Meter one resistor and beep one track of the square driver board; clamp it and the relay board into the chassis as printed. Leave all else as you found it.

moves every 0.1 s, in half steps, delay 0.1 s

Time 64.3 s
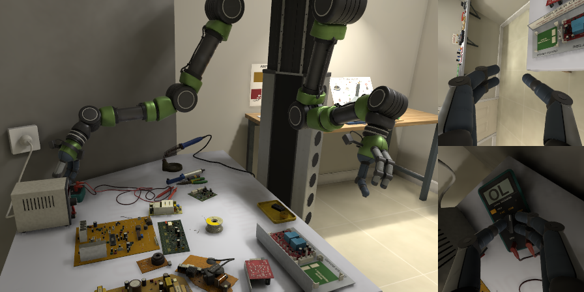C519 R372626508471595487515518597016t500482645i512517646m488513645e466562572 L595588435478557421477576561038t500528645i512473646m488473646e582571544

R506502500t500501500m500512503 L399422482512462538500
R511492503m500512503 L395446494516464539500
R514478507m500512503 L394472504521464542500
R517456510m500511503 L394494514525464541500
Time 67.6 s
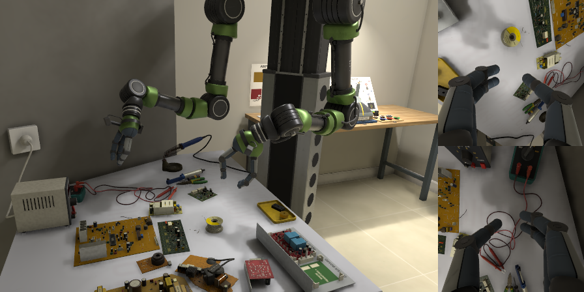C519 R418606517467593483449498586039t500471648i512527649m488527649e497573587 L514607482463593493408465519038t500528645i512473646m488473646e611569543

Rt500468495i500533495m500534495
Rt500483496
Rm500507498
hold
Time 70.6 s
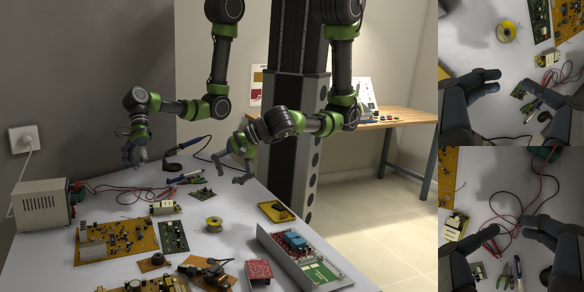C519 R430614517479597487435496576028t500476630i512521631m488522631e499573588 L509609484464593495408465518027t500523630i512479631m488478630e611570540

R533520502507486494500t500505500i500496500m500495500 L483508513t500496500i500504500m500505500
R533522502506486492500t500506498i500495499m500495499 L483506513502502500500t500494498i500505499m500504499
R535522501506486492500t500500502i500498501m500499501 L483506513t500499501i500501501m500501501
R535522501506486492500t500502499i500498499m500498499 L482508511502500500500t500498499i500502499m500502499
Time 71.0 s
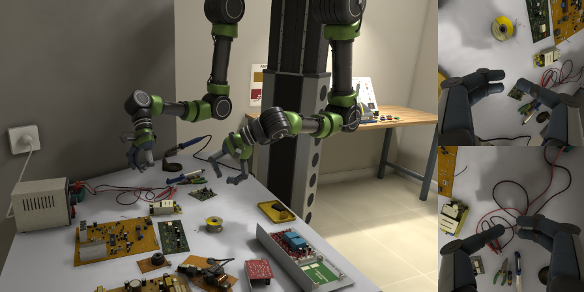C519 R435618517483598489429496571016t500483628i512516630m488516630e500573588 L506610486464593495408466518016t500516628i512484630m488483630e611570538

R535522499506486492500t500508496i500494497m500494497 L482508511502500500500t500493497i500505498m500506498
R533522500506486492500t500502500i500499500m500499500 L480508511502500500500t500499500i500501500m500501500
R535522499506486492500t500505498i500495499m500496499 L481506513t500496498i500504499m500503499
R533522502506486492500t500496503i500503502m500502502 L482506511502500500500t500504503i500498502m500498502
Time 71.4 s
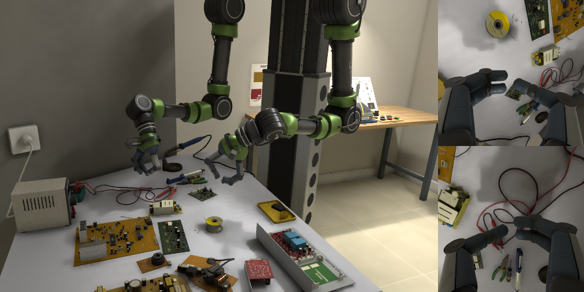C519 R440621517488599491424497565007t500488626i512512628m488513628e500573588 L503611488465594497408466518008t500512627i512487629m488487629e610571536

R533522502506486492500m500502502 L485506512
R533522502506486492500 L486506510502500500500
R535522501506486492500 L488506509502500500500t500502501
R535522499506488492500 L488504509
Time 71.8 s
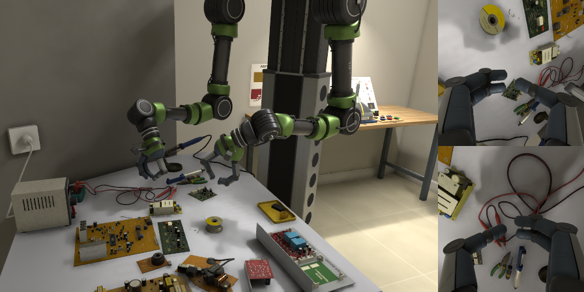C519 R445625517492600494419498559013t500485629i512514630m488515630e500573588 L501613489465594497408466517013t500515629i512486630m488485631e609571534

R533522500506488492500 L489504507502500500500
R531520500507488494500 L489504507
R529518501505488495500 L491504506
R525516502505490495500 L493502506
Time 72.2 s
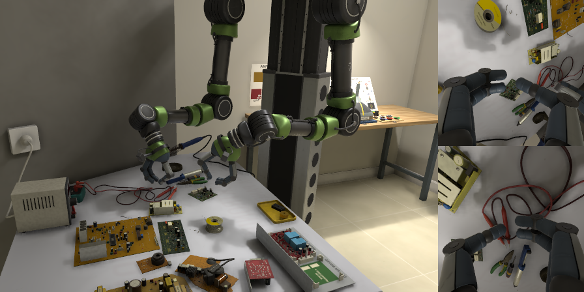C519 R451629517497600497415499553014t500484629i512514630m488515631e500573588 L499614490466594498407466517014t500516629i512485631m488485631e608572533

R523514500503492495500 L495502505
R519510501503492495500 L495502505
R516508500 L497502503502500500500
R511506501501496498500 L499500502
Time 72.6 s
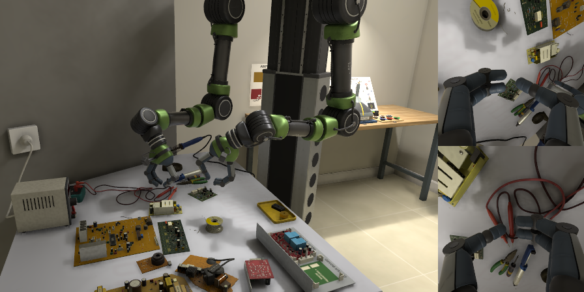C519 R454631517499600499413500549014t500484629i512514630m488515631e500573587 L497614491466594499407466517014t500516629i512485631m488485631e607572532

hold
R504502501502498500500
hold
hold
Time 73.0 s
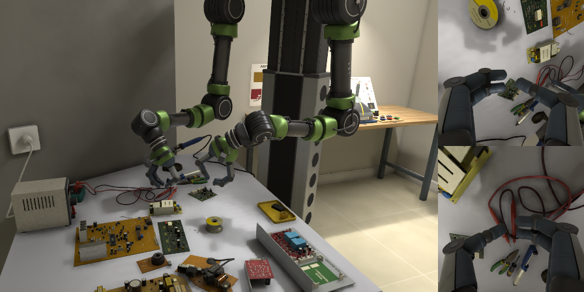C519 R456632517500600500412501547014t500484629i512514630m488515631e500573587 L497614491466594499407466517014t500516629i512485631m488485631e607572532

L500500502
hold
hold
R499512502498504500500
R495524503498508500500
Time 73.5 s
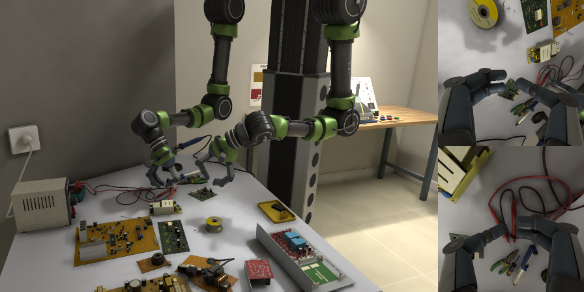C519 R456632517500600500412500547014t500484629i512514630m488515631e500573587 L497614491466594499407466517014t500516629i512485631m488485631e607572532

R495534505498512500500
R495534505500510500500
R497528503
R499520502
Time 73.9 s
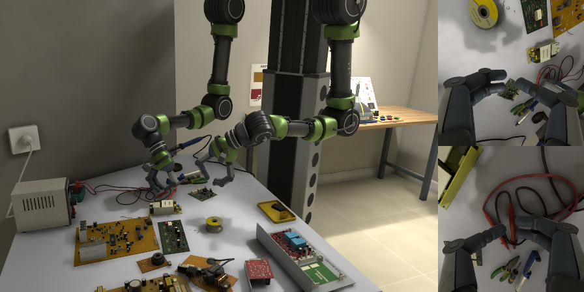C519 R455637517500600500414501552014t500484629i512514630m488515631e500573587 L497614491466594499407466517014t500516629i512485631m488485631e607572532

hold
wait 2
R502500501
hold
hold
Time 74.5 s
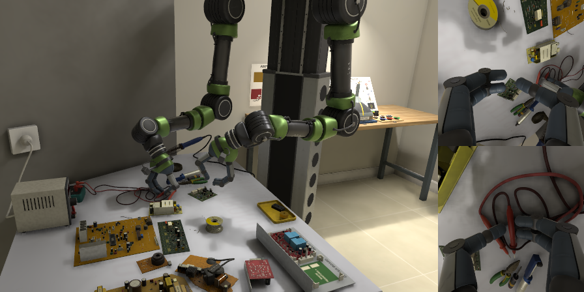C519 R455639517500600500415500552014t500484629i512514630m488515631e500573587 L497614491466594499407466517014t500516629i512485631m488485631e607572532

hold
R500500500
R500502500
hold
R502504501
hold
R502504501
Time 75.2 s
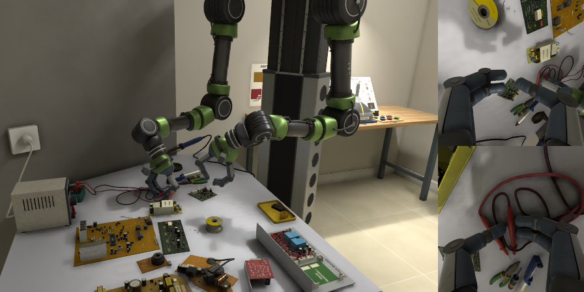C519 R454640517500600500415500552014t500484629i512514630m488515631e500573587 L497614491466594499407466517014t500516629i512485631m488485631e607572532

hold
R500504502
R500498502t500499501
Rt500499502
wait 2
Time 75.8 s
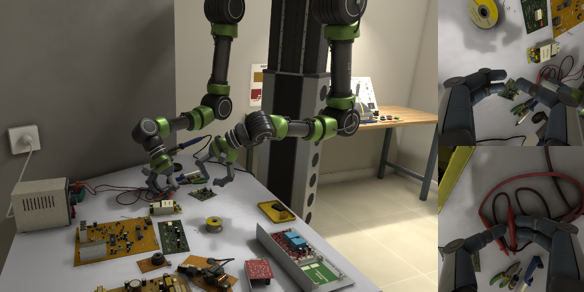C519 R455640517500600500415501552013t500484629i512514630m488515631e500573587 L497614491466594499407466517014t500516629i512485631m488485631e607572532

Rt500499501
hold
Rt500505500i500496500m500495500
hold
Rt500505500i500495500m500495500
Rt500505500i500495500m500495500
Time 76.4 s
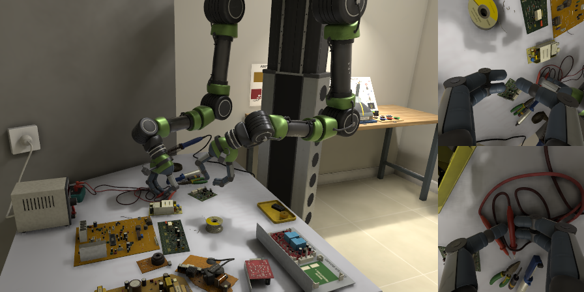C519 R455640517501600500415501552008t500487630i512512630m488512631e500573587 L497614491466594499407466517014t500516629i512485631m488485631e607572532

Rt500503498i500498499m500497499
Rt500509493i500494496m500493495
Rt500514488i500490493m500489492
Rt500515489i500489493m500488492
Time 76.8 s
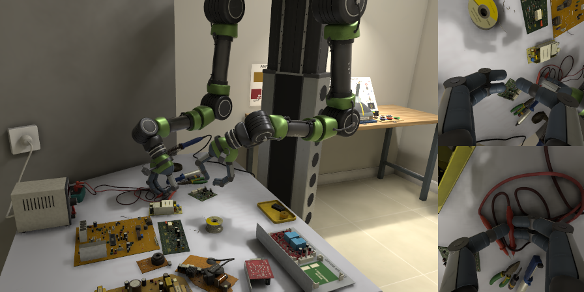C519 R455640517500600500415500552003t500490628i512510630m488510630e500573587 L497614491466594499407466517014t500516629i512485631m488485631e607572532

R502500500t500514491i500489494m500488493
Rt500512493i500488493
R502502500t500511494
hold
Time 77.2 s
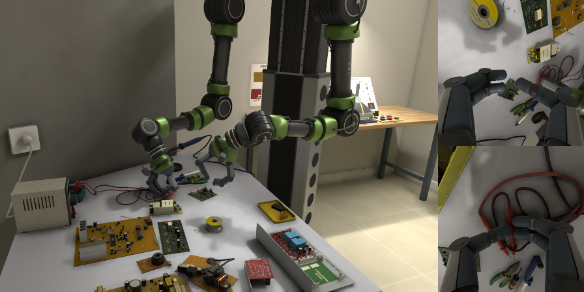C519 R455640517500600500415500552001t500492626i512510630m488510630e500573587 L497614491466594499407466517014t500516629i512485631m488485631e607572532

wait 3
R500500502
Rt500510495m500487492
hold
hold
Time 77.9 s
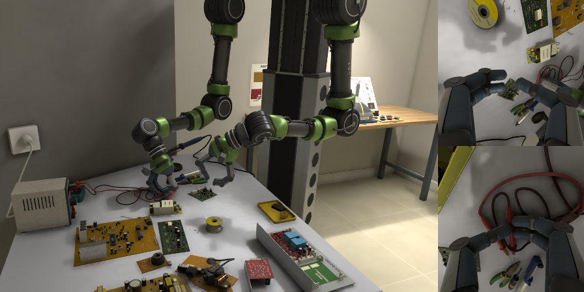C519 R455640517500600500415500552001t500492626i512510630m488510630e500573587 L497614491466594499407466517014t500516629i512485631m488485631e607572532

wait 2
R502498500i500487492
R502496500
R502494500
R500490502
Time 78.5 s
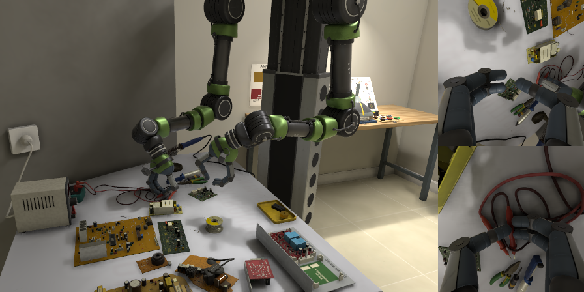C519 R455639517500600500415500552001t500492627i512510630m488510630e500573587 L497614491466594499407466517014t500516629i512485631m488485631e607572532

R500486502
R500478502
R502472501
R502470501
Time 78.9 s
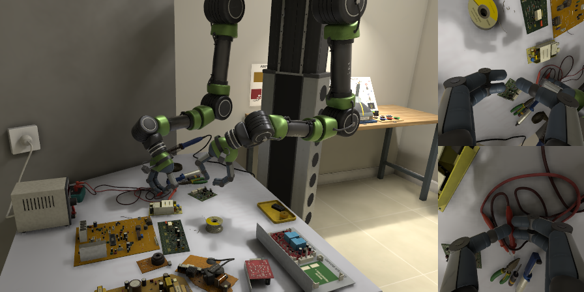C519 R455637517500600500415500552001t500492627i512510630m488510630e500573587 L497614491466594499407466517014t500516629i512485631m488485631e607572532

R502472501
R500480502t500510495i500487490
R500488500
hold
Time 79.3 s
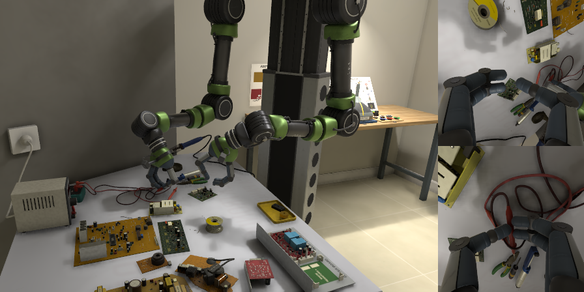C519 R455633517500600500415500552001t500492627i512510630m488509630e500573588 L497614491466594499407466517014t500516629i512485631m488485631e607572532

hold
hold
R500484502498502500500 L495502505500500498500
R499470504496504501500 L488506509499500496500
R493458512490510501500 L474512519500500492500
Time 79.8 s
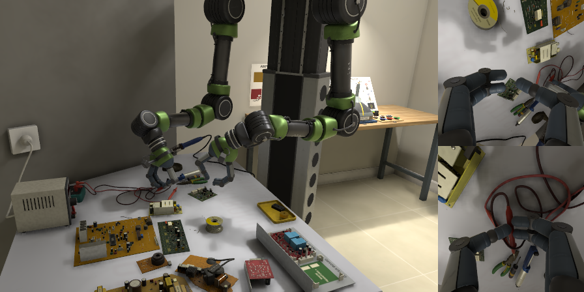C519 R455633517500600500415500552001t500492627i512510630m488509630e500573588 L497614491466594499407467517014t500516629i512485631m488485631e607572532

R485456520483516498500 L460518529501500489500
R476464529475522498500t500509496m500487491 L446526539500500485500
R471472534468526498500 L436532547499500482500
R469480539465530499500 L430534551499500480500
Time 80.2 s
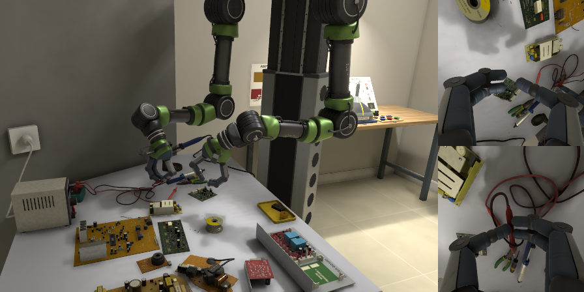C519 R453627519501600492419505558001t500492627i512509630m488509630e503574591 L492617495471596500406472517014t500516629i512485631m488485631e603573528

R469484539462532497500 L428534551501500479500
R467486541462532497500 L428536551501500479500
R467486539462532497500 L428536551501500479500
R467486539463534499500 L428536551501500479500
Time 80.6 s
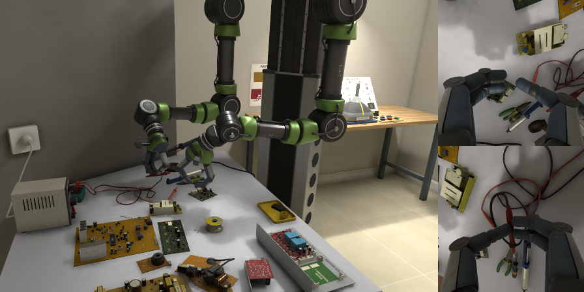C519 R448624525499596473429519568001t500492627i512509630m488509630e510574595 L481623502482598500403482517014t500516629i512485631m488485631e591574523

R469486539465534499500 L428536549501500479500
R469486539465534499500 L432532548501500481500
R471486538465530499500 L440528542500500484500
R475488531470526497500 L455522534499502488500
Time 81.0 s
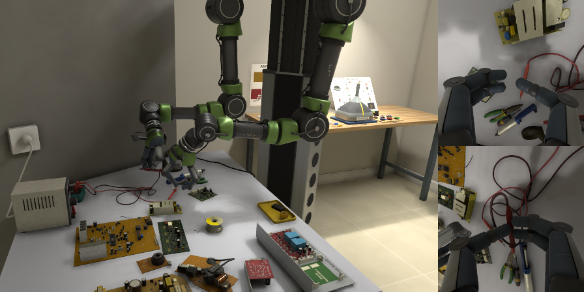C519 R442622530494589455442534574001t500492627i512509630m488509630e517573597 L470629510494600500402494517014t500516629i512485631m488485631e576573520

R481490523477520500500t500509497i500486489 L469516524500502492500
L483508513
R498496507494506500500
Rt500513492i500493497m500487491
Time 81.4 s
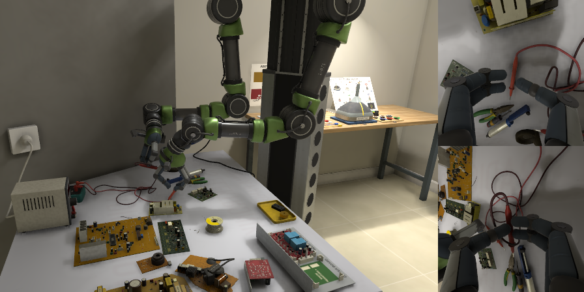C519 R438620534489582444452545575000t500491629i512505627m488508629e520573596 L464632515500600500402500517014t500516629i512485631m488485631e567571520

Rt500513489i500495500m500493498
Rt500513490
Ri500494499
Rm500493498
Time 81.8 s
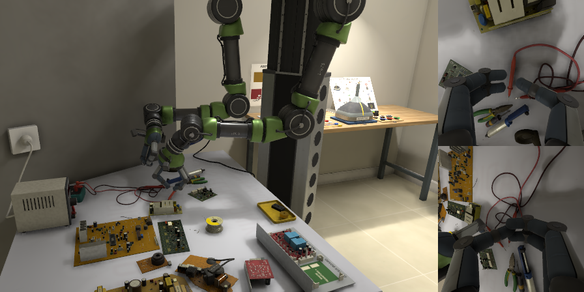C519 R438620534489582443452546575000t500497626i512501625m488501626e520573596 L463632515500600500402500518014t500516629i512485631m488485631e566571520

hold
R504502499506502499500t500508494i500497500m500497499 L506496499
R507506494512504497500t500497499i500507503m500506502 L509494494500500502500
R512512489525510492500t500487502i500515505m500515504 L517488485501502506500
R516520483538516488500t500485502i500516505m500516504 L527484477501502510500
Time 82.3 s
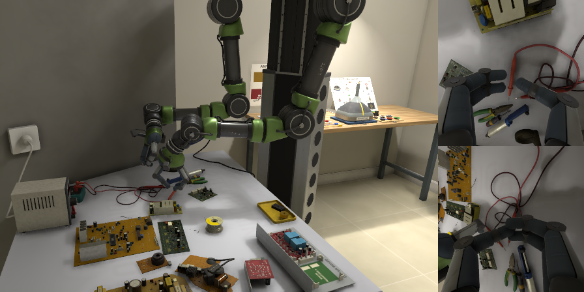C519 R438620534489583445453544577000t500496627i512502626m488502627e520573596 L463632514500600500402500518014t500516629i512485631m488485631e567571520

R519526479549520483500i500512503 L539476465502502516500
R521530478554522484500 L549470457503502520500
R521532476556522484500i500502500 L550468454503504520500
R521532476556522484500t500500501m500501500 L549470457502504518500
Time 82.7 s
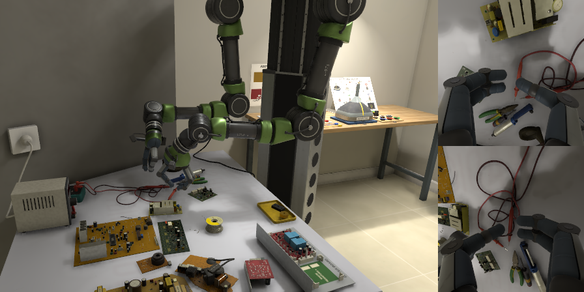C519 R441625532492594467463528589018t500482629i512517631m488517631e519573598 L468629510493600501402493519014t500516629i512485631m488485631e575572520

R517528479550520485500t500501500m500499500 L539474465502504514500
R512522482538516488500m500499500 L529482474501502510500
R510514489525510492500 L517488485
R505506495513506495500
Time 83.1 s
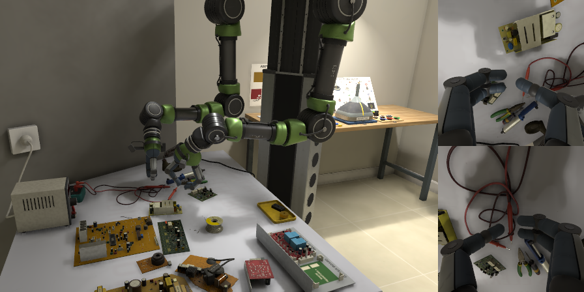C519 R443630529498600494475505597018t500482629i512517631m488517631e512573597 L474625504484599503403484520014t500516629i512485631m488485631e584573521

R504502499
hold
hold
hold
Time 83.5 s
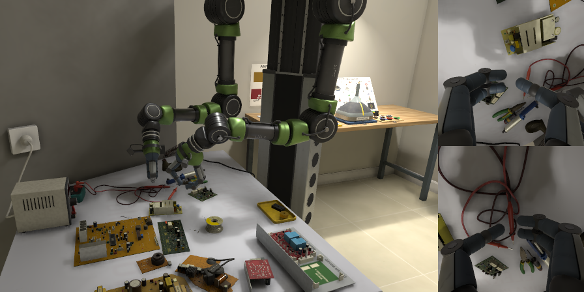C519 R444631528500600500478500597018t500482629i512517631m488517631e510574596 L475624503483599503404483520014t500516629i512485631m488485631e585574521

R504514501498502509500
R504528501496504517500t500504498i500497499m500496499
R505536503496504517500t500503500i500497500m500498500
R502534501t500505497i500496498m500496498
R502528501t500500501i500499500m500500501
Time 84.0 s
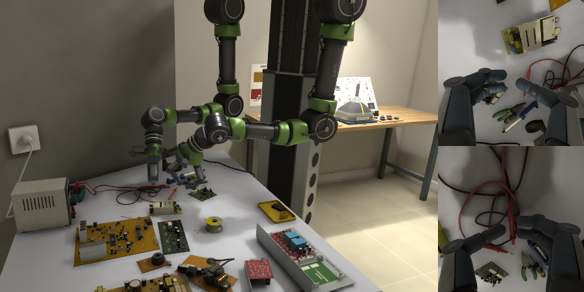C519 R444634528494600499479500598014t500484628i512516630m488515630e513573598 L475624503483599503404483520014t500516629i512485631m488485631e585574521

R500522500
R500516500m500501501
R500512500i500500501
hold
